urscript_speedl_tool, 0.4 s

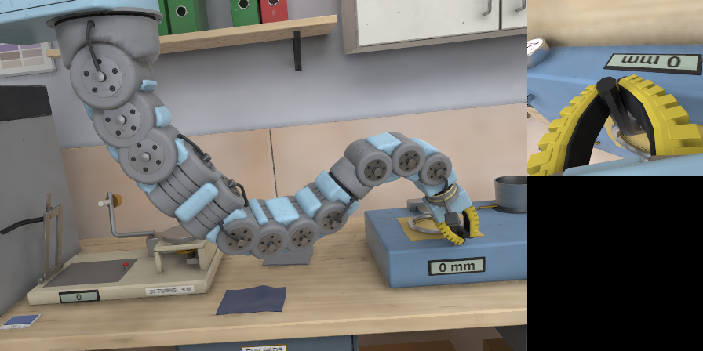R 419 380 905, 46 86 24, -89 46 6, 7. Base. Camera 517, -2 21 98, 99 11 0

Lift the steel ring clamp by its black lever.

speedl(in_tool([-0.043, -0.044, -0.078, -0.06, -0.04, -0.13]), a=5)
rq_move(235)
set_base([0.000, 0.000, 0.000])
